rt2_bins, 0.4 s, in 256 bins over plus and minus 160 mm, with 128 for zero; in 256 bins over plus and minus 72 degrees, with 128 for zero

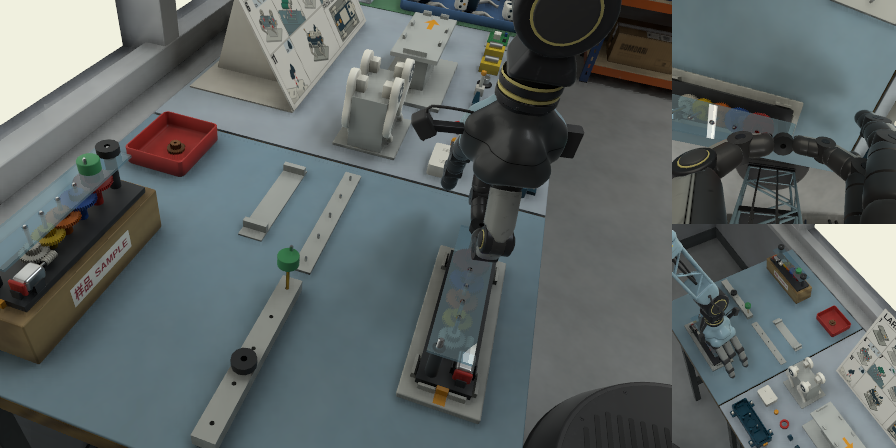R 531 57 66, 1 -4 -100, 16 -99 4, 19, tips 0 -23 157, 30 95 176, 0 19 159, -30 96 176. Camera 595 589 502, 15 -74 -66, -96 -26 8

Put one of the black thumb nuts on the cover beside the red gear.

0 127 129 128 128 128 46 249 128 128 128 128 128 128 128 128 128 128 128 128
